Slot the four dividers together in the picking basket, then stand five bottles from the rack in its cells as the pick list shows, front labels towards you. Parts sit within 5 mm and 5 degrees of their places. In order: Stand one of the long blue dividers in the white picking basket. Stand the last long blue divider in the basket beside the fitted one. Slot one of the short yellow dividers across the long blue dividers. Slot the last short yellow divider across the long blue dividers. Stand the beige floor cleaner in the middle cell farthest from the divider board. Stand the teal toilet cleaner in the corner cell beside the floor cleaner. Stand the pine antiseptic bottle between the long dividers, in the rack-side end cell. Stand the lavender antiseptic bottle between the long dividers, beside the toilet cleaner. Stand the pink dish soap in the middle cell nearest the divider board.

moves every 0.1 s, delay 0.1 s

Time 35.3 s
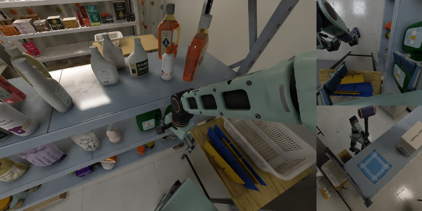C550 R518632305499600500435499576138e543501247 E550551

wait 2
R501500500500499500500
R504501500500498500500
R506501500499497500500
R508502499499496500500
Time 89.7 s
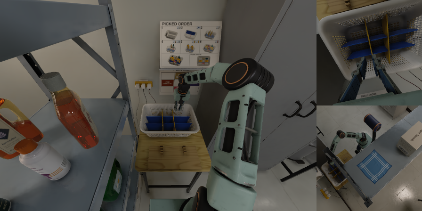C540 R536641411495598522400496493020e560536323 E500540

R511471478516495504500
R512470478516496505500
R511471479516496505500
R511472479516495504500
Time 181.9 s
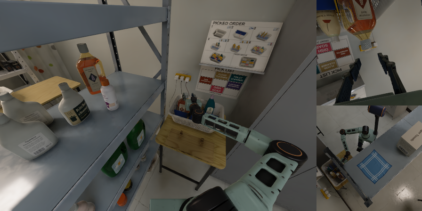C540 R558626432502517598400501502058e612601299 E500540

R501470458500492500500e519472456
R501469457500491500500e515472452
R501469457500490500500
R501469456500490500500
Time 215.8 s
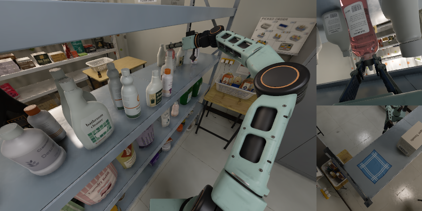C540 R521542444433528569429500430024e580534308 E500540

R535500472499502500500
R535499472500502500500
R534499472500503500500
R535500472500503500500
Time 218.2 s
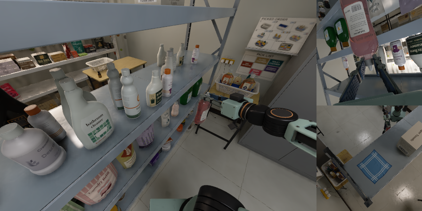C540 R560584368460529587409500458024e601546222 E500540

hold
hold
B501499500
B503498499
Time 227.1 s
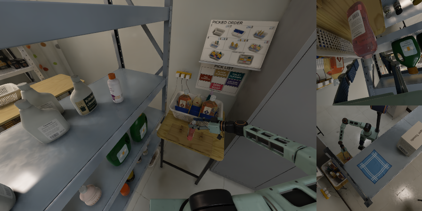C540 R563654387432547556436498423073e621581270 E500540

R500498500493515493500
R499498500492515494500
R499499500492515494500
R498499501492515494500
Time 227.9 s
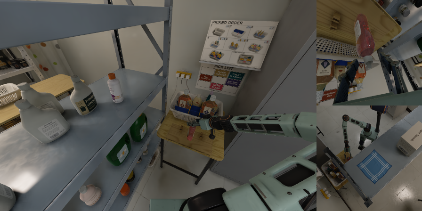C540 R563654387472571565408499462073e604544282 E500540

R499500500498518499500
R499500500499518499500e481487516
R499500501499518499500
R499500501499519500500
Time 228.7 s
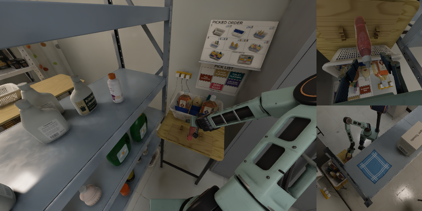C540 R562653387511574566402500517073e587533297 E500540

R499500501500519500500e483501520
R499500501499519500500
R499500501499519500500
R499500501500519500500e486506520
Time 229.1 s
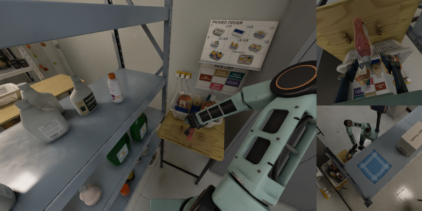C540 R562653387529574560410500544073e580533306 E500540

R499501500500519500500
R500501501500518500500
R500500501500518499500
R500500500500519500500e489511517
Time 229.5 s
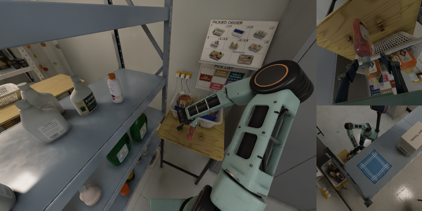C540 R562653387545574550426499567073e574535314 E500540

R500500500500519500500
R500500501500519500500
R500500501500519500500
R500501501499518500500
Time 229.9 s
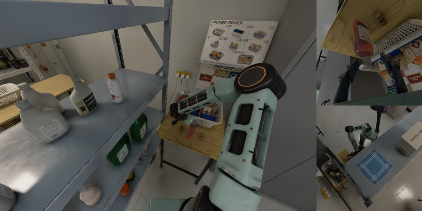C540 R562653387557574535449499586073e569540321 E500540

R501500501500518500500
R500500501500516500500e493514513
R500500500500512499500
R500501500500508500500
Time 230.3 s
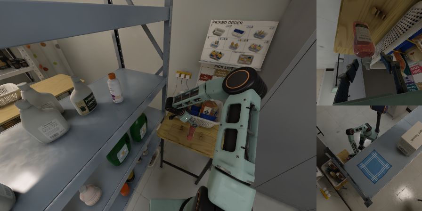C540 R562653388564574518473500596073e565545327 E500540

R500500500
hold
hold
hold
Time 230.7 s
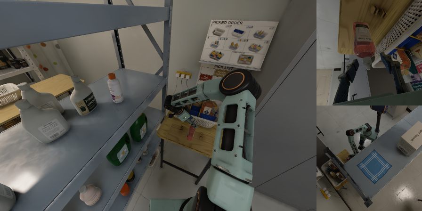C540 R562653388566574513480500598073e564547329 E500540

R504499497
R506498494
R505498496
hold
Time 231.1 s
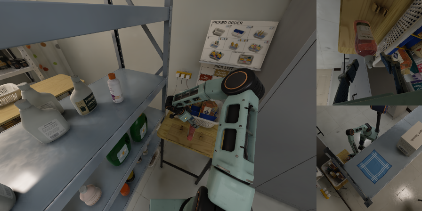C540 R563653386566574514480500598073e565546328 E500540

hold
R500500500500500499460
R500500500500500499460
R500500500500500500460
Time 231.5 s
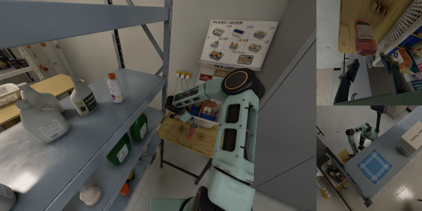C540 R563653386566574514480500598065e565546328 E500540

R500500500500500500460
R500500500500500500460
R500500500500500500468
R500502499
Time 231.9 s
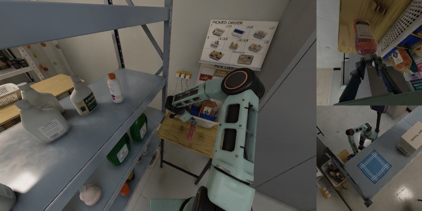C540 R564652386566574514480500598025e565545328 E500540

hold
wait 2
R500495499
R500487499
R500474501500497500500
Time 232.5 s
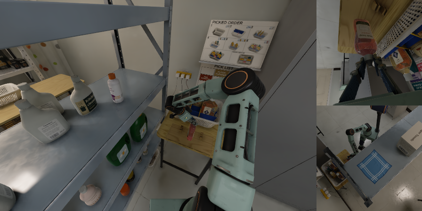C540 R563652386566574514480500598025e565545327 E500540

R499465501500493500500e504477481
R499461500500489500500
R500460500501485499500
R500459500501483499500
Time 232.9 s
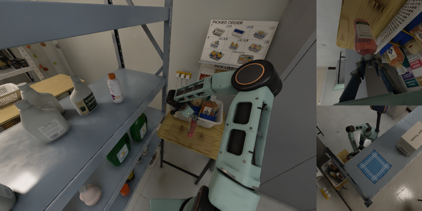C540 R563637386563574522467500594025e566531315 E500540

R499459501500483499500e503471462
R499459501500483499500
R500461501500483500500
R501463504500483500500
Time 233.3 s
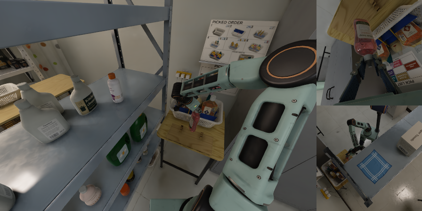C540 R563622386557574536446500584025e567521302 E500540

R502468508500483499500
R504477514500483499500e507493478
R506485521501483499500
R510494529501483499500
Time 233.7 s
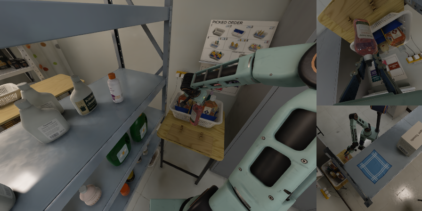C540 R564609390545574549426500567024e568514287 E500540

R511501534501483500500
R512505537500483500500
R513506538500483499500
R513506539501482499500e530529515
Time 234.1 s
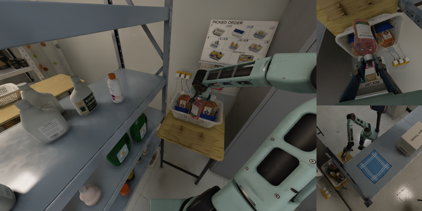C540 R568609404531574559411500546024e577520289 E500540

R513507538501483500500e531533514
R514507538501483500500
R512507538501483500500
R511509536501484500500
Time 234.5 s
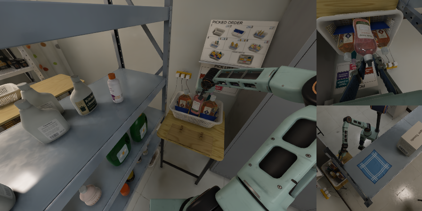C540 R574613422514574565402500521024e590534296 E500540

R510513532501486500500
R507522522501490500500
R503529510501495500500
R500526503
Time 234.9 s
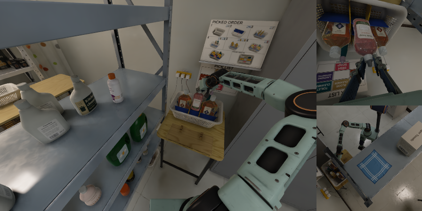C540 R578619435500574567400500500024e598551303 E500540

R498518500
R498508499
hold
hold
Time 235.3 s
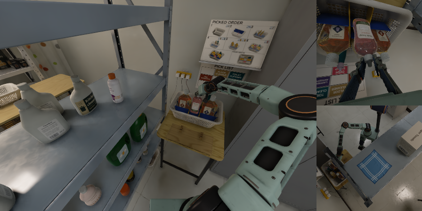C540 R578628436499574568400500499024e599555306 E500540

hold
hold
R501501499500500501500
R502504498
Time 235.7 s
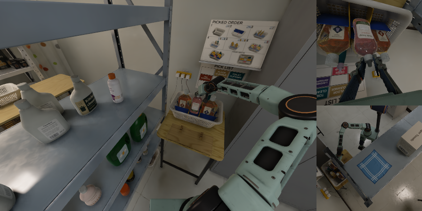C540 R578628436499574567400500499024e599555306 E500540

R502508498
R501511498
R500516499500500501500
R500521499
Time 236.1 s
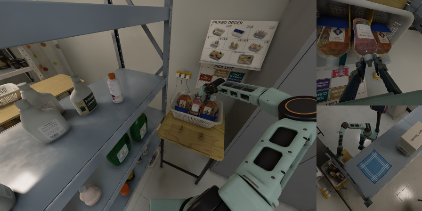C540 R579632436498574567400499499024e599557306 E500540

R499526499
R499531499
R499531499e502516507
R499527499
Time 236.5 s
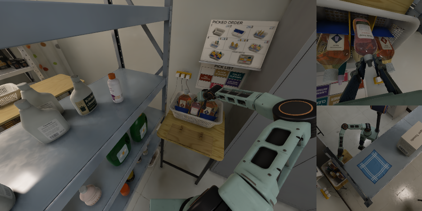C540 R579645436498574567400498499024e600563309 E500540

R500519498
R500512498
R500506499
R500503499
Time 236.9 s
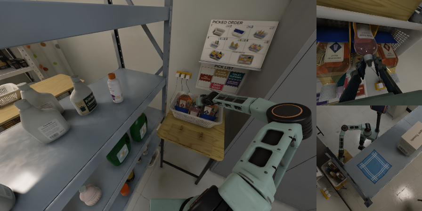C540 R579653436498574568400498499024e600566310 E500540

R500502499
R500503500499500500519
hold
hold
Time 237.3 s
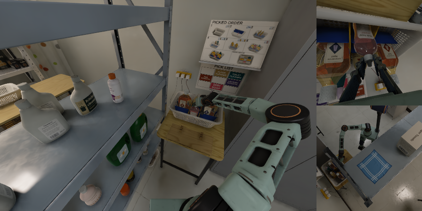C540 R579654436498574567400498499026e600566311 E500540

hold
hold
hold
R500497496
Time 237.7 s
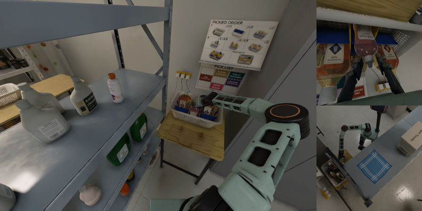C540 R579654436498574567400498499044e600567311 E500540

R500492492
R501484485
R502478479
R502473473
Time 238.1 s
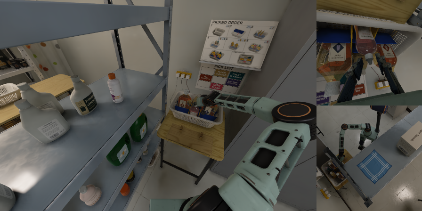C540 R579650431498574567400499499044e601563307 E500540

R504471468e507474468
R509472464e509476462
R515474462
R520476461
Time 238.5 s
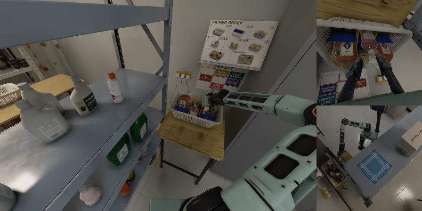C540 R582638416499574567400499499044e604551294 E500540

R522477459
R524477458
R524477458
R525478458
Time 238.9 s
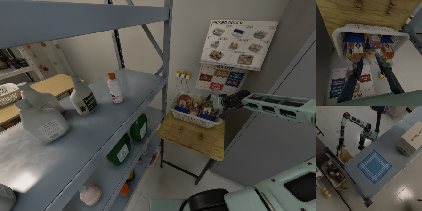C540 R592627398499574567400499499044e606542274 E500540

R524478458500500500500
R524478460
R522480463e506515452
R517486472e508520463
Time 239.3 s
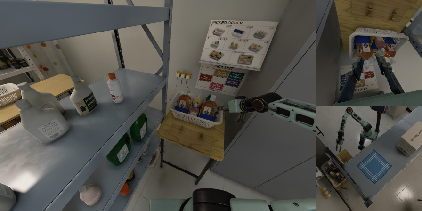C540 R602618381499574567400499499044e607542251 E500540

R511491482e508520476
R505496493e505513489
hold
hold
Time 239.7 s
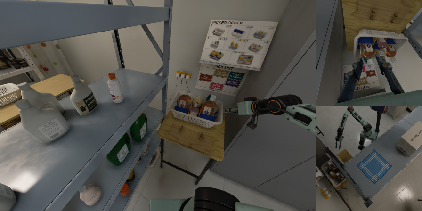C540 R606614374498574567400499499044e610549240 E500540

hold
hold
hold
hold
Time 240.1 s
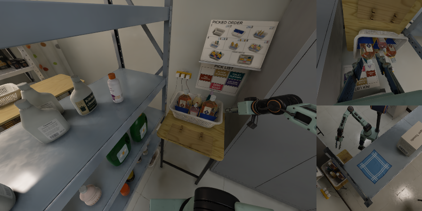C540 R606614374498574567400499499044e610549240 E500540

hold
hold
hold
hold
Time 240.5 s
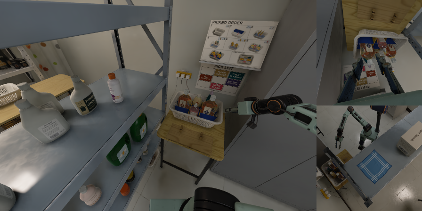C540 R606614374498574567400498499044e610549240 E500540

done
